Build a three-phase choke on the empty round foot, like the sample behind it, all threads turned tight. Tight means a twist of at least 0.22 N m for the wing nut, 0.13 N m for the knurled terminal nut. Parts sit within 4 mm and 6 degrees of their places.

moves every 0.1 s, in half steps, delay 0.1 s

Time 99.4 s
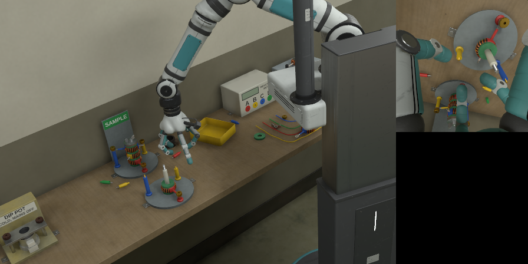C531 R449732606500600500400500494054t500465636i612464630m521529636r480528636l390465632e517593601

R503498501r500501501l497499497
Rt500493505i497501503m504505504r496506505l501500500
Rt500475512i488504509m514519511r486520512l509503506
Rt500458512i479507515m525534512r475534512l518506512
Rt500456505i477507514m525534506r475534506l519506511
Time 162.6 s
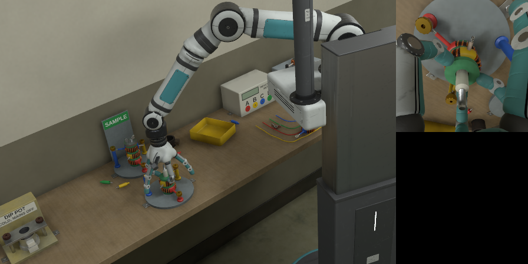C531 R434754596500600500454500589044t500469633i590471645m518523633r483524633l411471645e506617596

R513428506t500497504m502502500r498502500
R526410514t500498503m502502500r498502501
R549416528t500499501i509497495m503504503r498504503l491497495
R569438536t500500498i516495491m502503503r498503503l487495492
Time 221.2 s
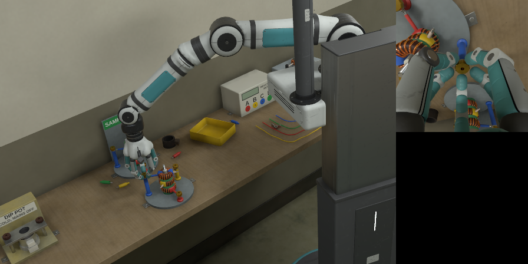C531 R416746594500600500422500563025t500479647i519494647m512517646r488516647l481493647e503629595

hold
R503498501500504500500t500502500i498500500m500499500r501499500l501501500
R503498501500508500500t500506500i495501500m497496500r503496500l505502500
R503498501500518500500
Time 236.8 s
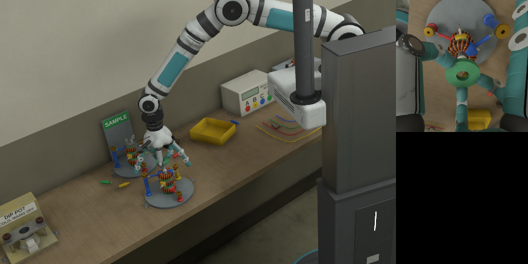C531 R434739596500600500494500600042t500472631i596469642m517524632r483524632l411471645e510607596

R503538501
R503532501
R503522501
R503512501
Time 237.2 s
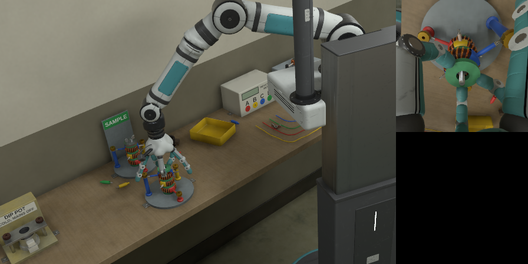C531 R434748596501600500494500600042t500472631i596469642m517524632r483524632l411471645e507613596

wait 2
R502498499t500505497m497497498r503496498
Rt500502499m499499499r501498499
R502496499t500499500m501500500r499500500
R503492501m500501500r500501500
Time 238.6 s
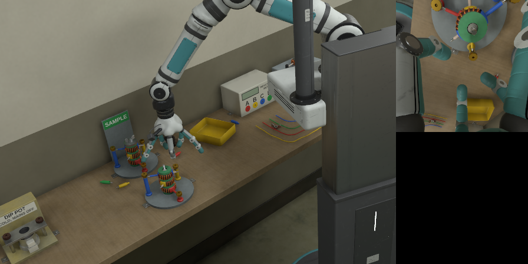C531 R446731605499600500492500600059t500463639i606465635m522530639r478531640l399467638e516596600

R603486576499494498500l493498495
R601492575501494497500i503499497l495498496
R603494576502494499500t500498500l495498496
R603496576500492500500
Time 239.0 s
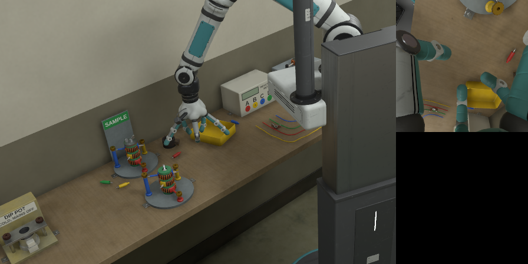C531 R471729624499600500487500599059t500463639i612464630m522531640r478531640l389464631e528582611

R604498575500492500500t500499501
R604502575502494499500
R603504576502494499500
R601504575501492497500
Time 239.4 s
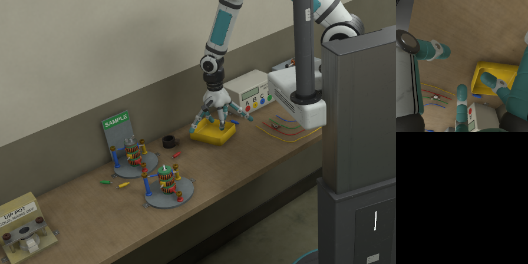C531 R493729641499600500482500598060t500462640i612464629m522531640r478531640l387463629e537576621

R601504575502492499500
R603506576502492499500
R604506575502492499500
R603508576502492499500
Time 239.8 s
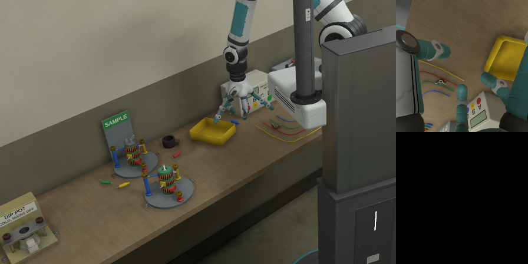C531 R512731655499600500476500597060t500462640i612464629m522531640r478531640l387463629e544575629

R603508576502492499500
R603510576502492499500
R601510575502492499500
R601510575502492499500
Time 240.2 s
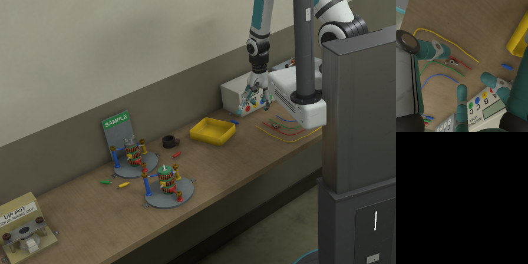C531 R537733674499600500469500595060t500462640i612464629m522531640r478531640l387463629e558575644

R603512576501490497500
R603514576501490497500
R601514577502492499500
R601514577502492499500
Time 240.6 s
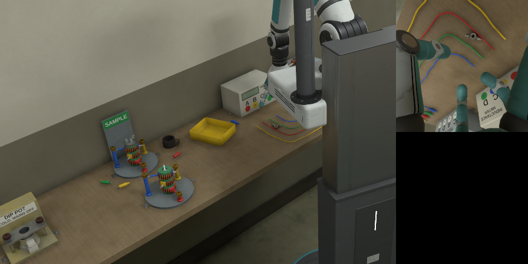C531 R556736688500600500463500593060t500462640i612464629m522531640r478531640l387463629e568578652

R604514578502492499500
R604514578502492499500
R603516576500492500500
R601516577502492499500
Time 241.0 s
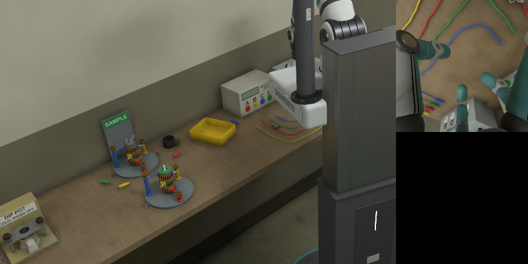C531 R577739705499600500457500591060t500462640i612464629m522531640r478531640l387463629e582583662

R601518577501494497500
R600518576501494497500
R600520576502492499500
R601520575502492499500
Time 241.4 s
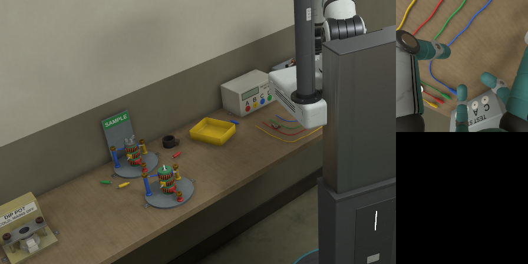C531 R602744724499600500452500588060t500462640i612464629m522531640r478531640l387463629e598595671

R600522573502494499500
R599522574502494499500
R598524572502494499500
R597528571502494499500
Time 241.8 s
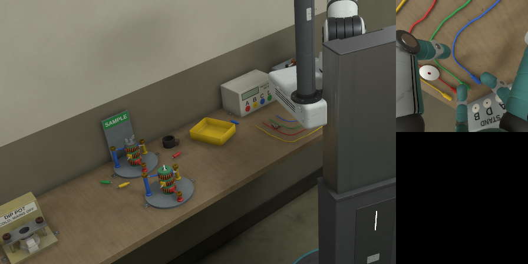C531 R623749741499600500448500585060t500462640i612464629m522531640r478531640l387463629e609609676

R589530566
R579530558502496499500
R556530542
R534526526502498499500
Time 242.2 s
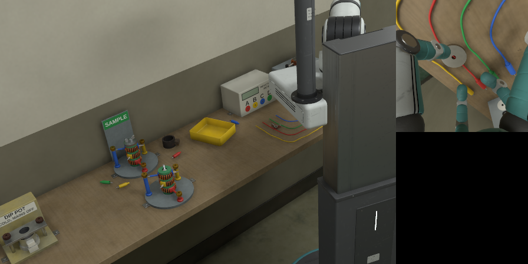C531 R640756753499600500445500583060t500462640i612464629m522531640r478531640l387463629e618627679

R514514510
hold
R499498498
hold
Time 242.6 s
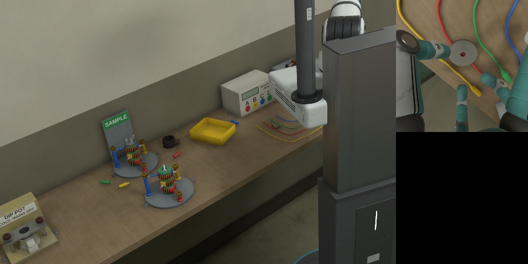C531 R642759755500600500445500583060t500462640i612464629m522531640r478531640l387463629e618631680

R499500498t500502498m499499498r501499498
R499516498t500503497m500499500r500499500
R499534498t500501499i499500501l501501501
R498552497t500500499i501500500m500499498r500499498l500500499
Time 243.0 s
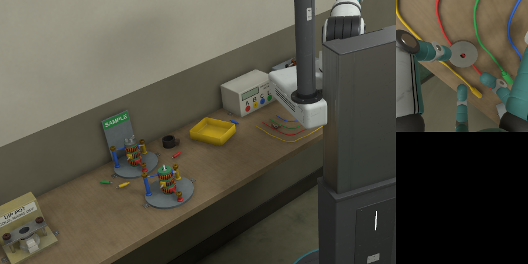C531 R642763755500600500445500583057t500464638i612464629m522530639r478530640l388463630e618635680

R498558497t500501500i500500501m500500499r500500499l501500500
R498546497t500500501i499500501l501500501
R499528498t500500499i499500500m499499498r501499498l499500499
R499512498t500499500m499499499r501500500l499500500
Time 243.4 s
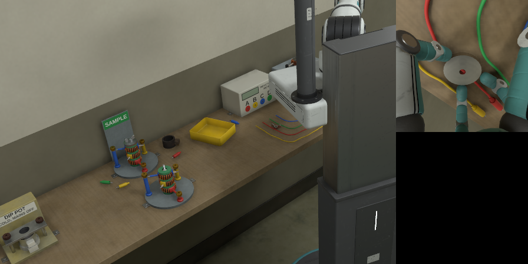C531 R642772755500600500445500583056t500465637i610464631m521529637r479529638l388464630e618644680

Ri501500499l501500501
Rt500500501r500499500
Rl503501502
Rt500502500m499499499r501499500
Rt500505498i501499499m497497498r503497498l503501502
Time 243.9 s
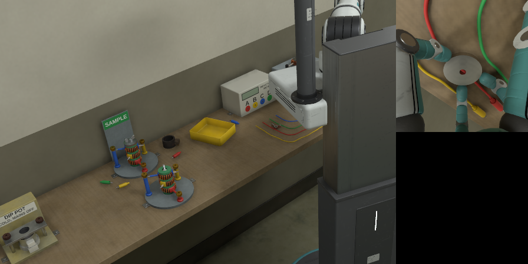C531 R642772755500600500445500583054t500464636i608465633m521528636r479528636l390464631e618644680

Rt500508497i499500501m495494497r504494497l504501503
Rt500509496i496501503m495493496r505493496l505502504
Ri494502504r503496498l506502504
Rt500507495i494502504m496492495r503496496l506502504
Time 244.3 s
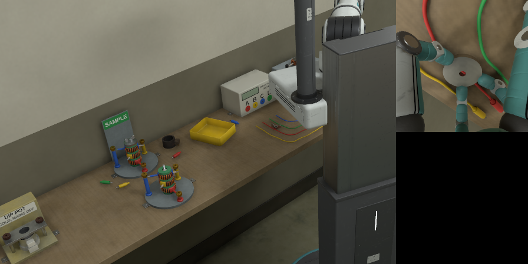C531 R642773755500600500445500583046t500469634i606466635m518526634r482524634l396466635e618645680

Ri494502505m496492495r504495496l506502504
Rt500508495i494502504
Rr503496497l504501503
Ri494502505l504501503
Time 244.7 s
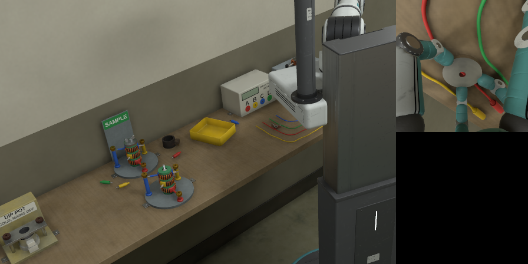C531 R642773755499600499445500583046t500469633i605466636m518525633r482524633l401468639e618645680

R501498497l504501503
R501480497l505502503
R497462495l506502503
R480444484r504497498l506502503
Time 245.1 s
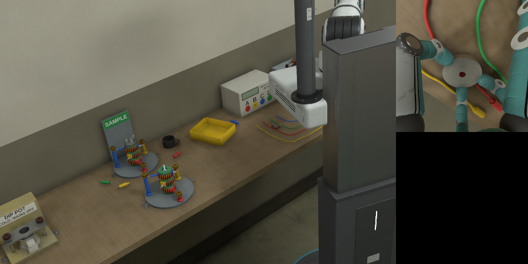C531 R642771755499600500445500583046t500469633i601467639m518525633r482524633l406469642e618644680

R458434468
R433434448
R413442433
R402452423
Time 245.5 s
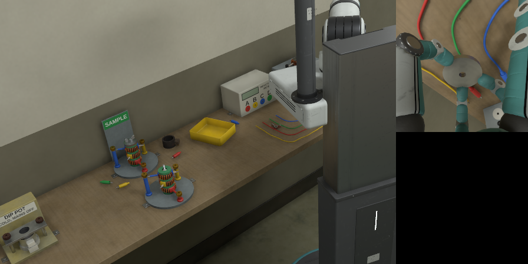C531 R629757745500600501445499583046t500469633i599468641m519525633r483524633l410471645e612617679

R398460421
R397466419
R398468421
R398472421
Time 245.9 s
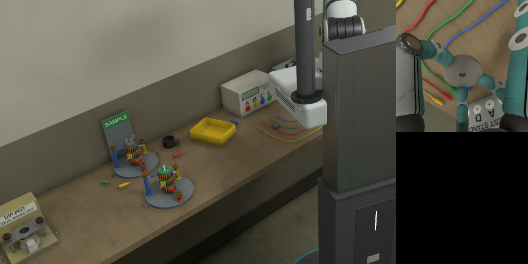C531 R609750730500600501445499583046t500469633i599468641m519525633r483524633l410471645e603603675

R398474421
R397476419
R397478419
R400480420
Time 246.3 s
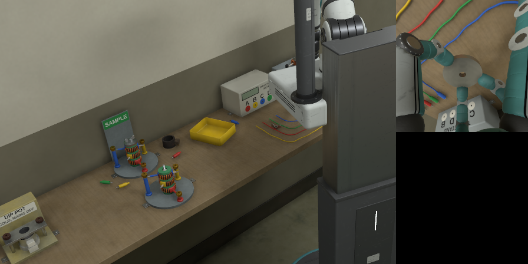C531 R584744711500600501445500583046t500469633i599468641m519525633r483525633l410471645e587589667

R400480420
R398480421t500507496m496492495r503496498
R398482421
R398482421
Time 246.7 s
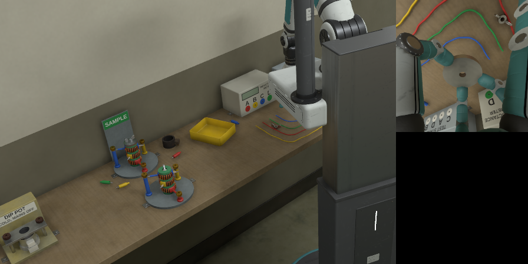C531 R562740694500600501445500583046t500469633i599468641m519525633r483524633l410471645e572582659

R398484421
R397486419
R398486421
R398486421
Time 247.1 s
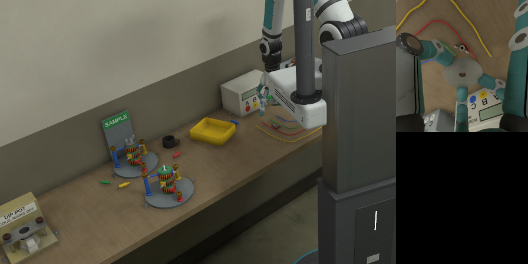C531 R542738679501600501445500583046t500469633i599468641m519525633r483524633l410471645e561579651

R398486421
R396486422
R396488422
R395490420
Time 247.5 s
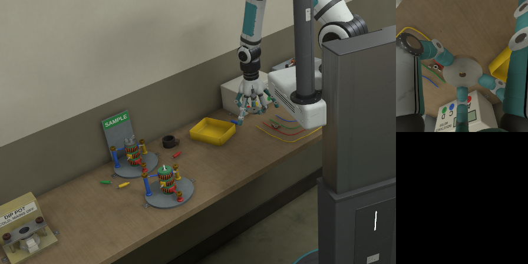C531 R517735659501600501445500583046t500469633i599468641m519525633r483524633l410471645e545577635

R395490420
R395490420
R396492422
R396492422
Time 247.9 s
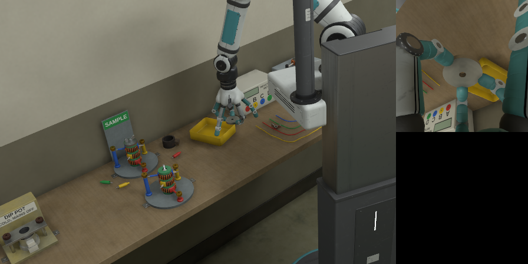C531 R498733644501600501445500583046t500469633i599468641m519525633r483524633l410471645e537578626

R395492420
R395494420
R395494420
R395496420
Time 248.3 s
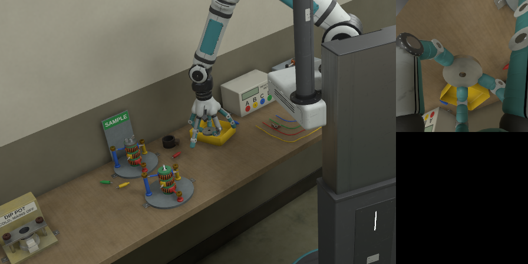C531 R475733627501600501445500583046t500469633i599468641m519525633r483524633l410471645e528582614

R398498421r502497498
R398500421
R399502423
R407506427
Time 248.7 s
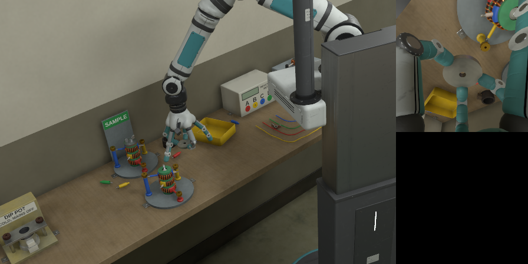C531 R449733607501600501445500583046t500469633i599468641m519525633r483524633l410471645e517594602

R417510435
R438516452
R461518470
R484512487
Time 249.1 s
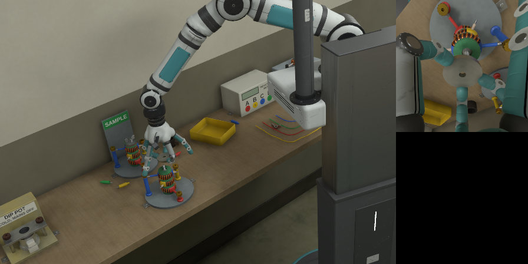C531 R436736597501600501445500583046t500469633i599468641m519525633r483524633l410471645e512603597

R498502497
hold
R503496501
R502498499
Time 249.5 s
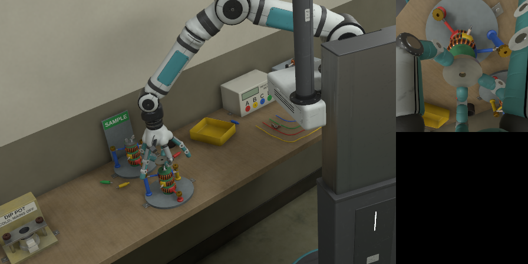C531 R434737596500600500445500583046t500469633i599468641m519525633r483524633l410471645e510606596

R503508501
R504518502
R504518502
R503514501
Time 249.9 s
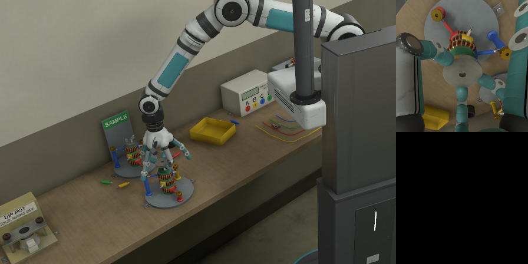C531 R434741596500600500445500583046t500469633i599468641m519525633r483524633l410471645e509608596

R503512501
R503514501
R503518501
R502518499
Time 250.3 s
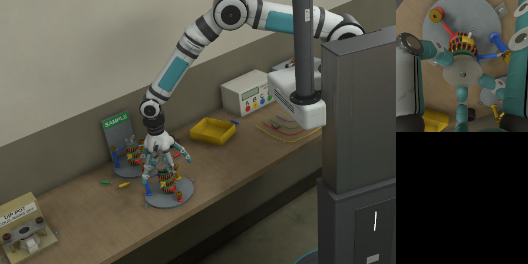C531 R434744596500600500445500583046t500469633i599468641m519525633r483524633l410471645e508610596

R502510499t500508495m496491495r502497499
hold
hold
Rt500508496m496492496r502498499
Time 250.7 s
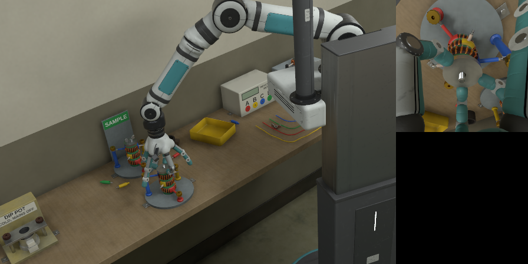C531 R434746596500600500445500583046t500469632i599468641m519525633r482525633l410471645e508612596

Rt500501503i502499498m500497502r498503505l497499499
Rt500482514i506498495m511514514r486519514l490497494
Rt500456516i508498494m525535516r475534515l487496492
Rt500448510i510497492m531545509r469541508l482494488
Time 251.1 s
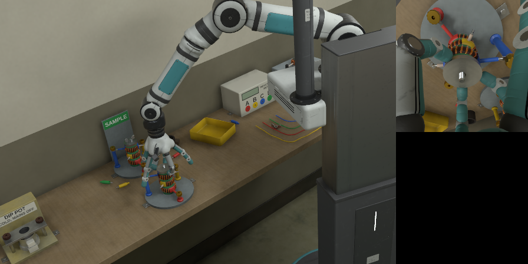C531 R434746596500600500445500583066t500460642i602467638m525532642r475535643l405469642e508611596

Ri509497492r479528501l487496491
Rt500482498l491497493
Rt500492498m504506498r495507498l495499496
Rl497499497
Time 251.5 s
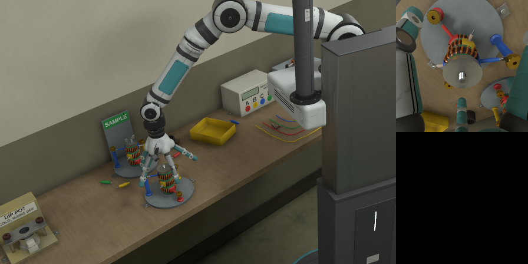C531 R434746596500600500445500583158t500412648i612464630m552572647r449570648l388464630e508612596

hold
R503496501t500504500m499499500r501499500
R503482501t500510500m497496500r503496500
R507464503t500512500m495493500r505493500
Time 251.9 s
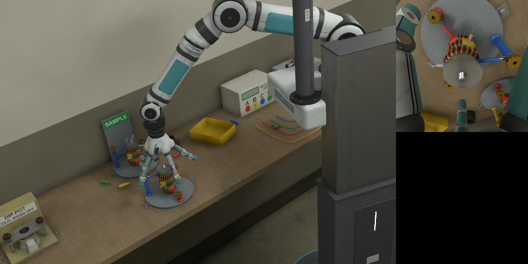C531 R434746596500600500445500583158t500413647i612463629m552571647r448571647l390464632e508611596

R522444515500494500500t500509499m494492499r506492499
R542436532500486500500t500506499m494492499r506492499
R567442552500474500500t500505500m494492500r506492500
R588456569500462500500t500505500m494492500r506492500
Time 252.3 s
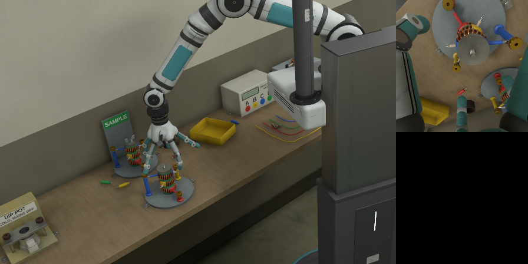C531 R440734601499600500439500579135t500425647i612463629m545561646r456561647l390464632e512601598

R596470578500454500500t500505500m493491500r507491500
R600480580501450497500t500506500m493491500r507491500
R600490580501448497500t500507500m493490500r507491500
R600496580500446500500t500507500m493490500r507491500
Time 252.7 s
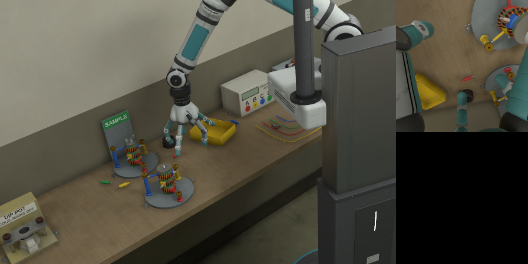C531 R464728620500600500413500549110t500433647i612463629m536549646r464549647l390464632e525584609

R600500580500442500500t500508500m493490500r507490500
R602502579502438499500t500508500m493491500r507490500
R602506579502438499500t500508500m493491500r507490500
R600508580502438499500t500508500m493490500r507490500
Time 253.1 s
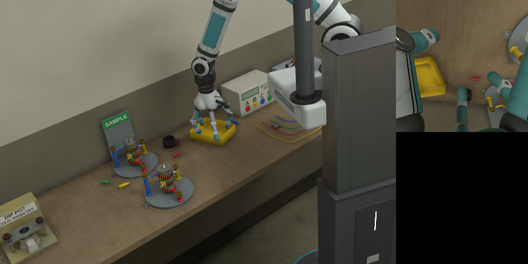C531 R485729638499600499400499506085t500443647i612463629m528538646r472538647l390464632e534578619

R600510580502436499500t500509500m493490500r507490500
R599512578502436499500t500510500m493490500r507491500
R599516578502438499500t500511500m493491500r507491500
R599518578502440499500t500511500m493491500r507491500
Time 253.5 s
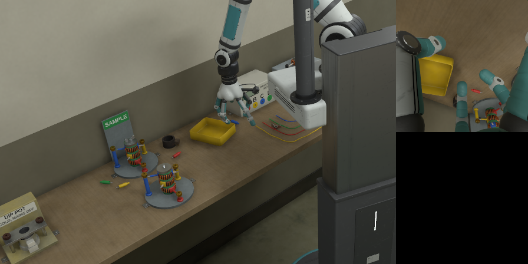C531 R506732655499600499408499460058t500455647i612463629m520527647r481527647l390464632e542577631

R599520578502442499500t500511500m494492500r503495500
R599524578502444499500t500511500m497496500r503495500
R599528578502446499500t500511500m498497500r503496500
R598532577502450499500t500511500m499498500
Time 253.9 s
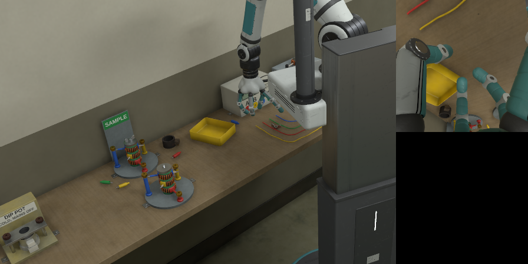C531 R525737670499600499429499429040t500467647i612463629m515520647r485521647l390464632e549578641

R589536571502458499500t500501499i499500501m498498499r502498499l497499498
R577538562502466499500t500501500i501500500m499499500l497499497
R556536545502474499500t500503500
R534532526502482499500t500503500i499500501m500499500r500499500l499500499
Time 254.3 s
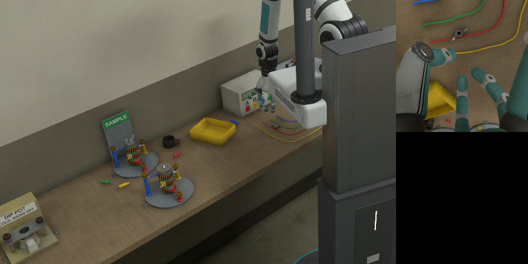C531 R543745685500600499453499412033t500473647i613463629m513519647r487518646l389464630e558585655

R515520509t500501500i499500500m501500500r499500500l499500499
R505506504t500501500m500499500
Ri501500499m500501500
hold
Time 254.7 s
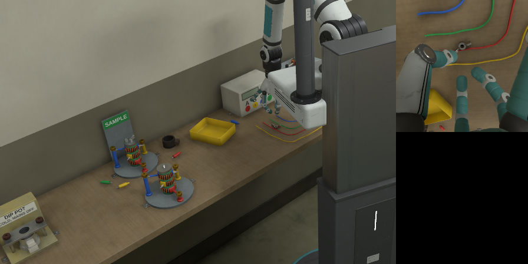C531 R545748687500600500458500409031t500476647i612463629m514518647r486518646l387464629e560589659

R503500498t500502500m499500500r501500500
R503514498501502502500t500503499i499500501m498497499r502499499l501500501
R501532497500506500500t500501500i500500501m500499500r501500500l500499500
R501554497500514500500
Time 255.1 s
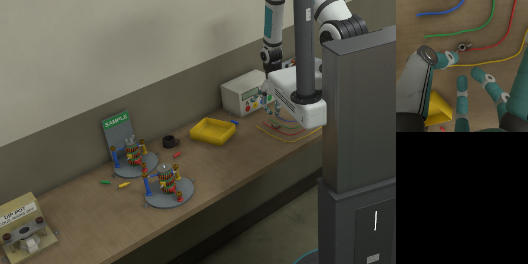C531 R546752687500600500456500410027t500478646i613463629m512517646r487518646l387463629e559591661

R502568499500518500500
R503568498
R502558499501504502500i501500499l500501500
R502540499
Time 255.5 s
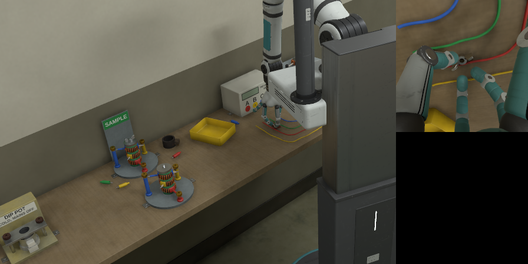C531 R545765687500600499449500414028t500478647i611464631m513518646r487518646l387463629e556601667

R503524498
hold
R502502499
hold
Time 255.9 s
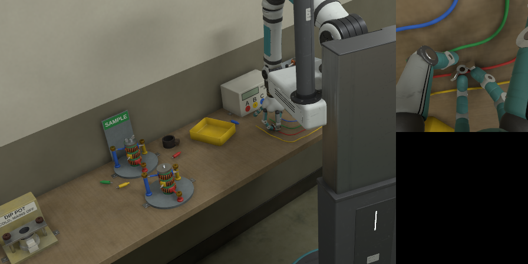C531 R545769687500600500448500414028t500478646i611464631m513518646r487518646l387464629e555607669

hold
Rt500503500m498498500r501498500
Rt500504500m497496500r502496500
Rt500505500
Rt500504500m497496500r502496500
